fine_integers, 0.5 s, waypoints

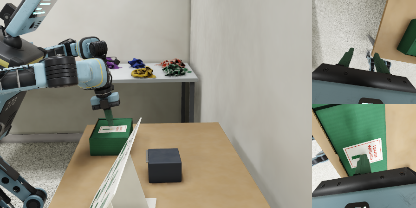R 504 -23 101, 17 0 -98, 98 -1 17, 0. L 432 317 163, 7 0 -100, -1 -100 0, 60. Base. Camera 680 -1402 582, 1 96 -28, 100 -1 -1
50390,-2346,10125,21382,21226,1881,0,43229,31662,16266,31391,-149,1091,5964,0,0,0

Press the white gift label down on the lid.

48144,-2367,8223,21866,21700,997,0,43224,31644,16275,31393,-150,1094,5964,-11,-2,0
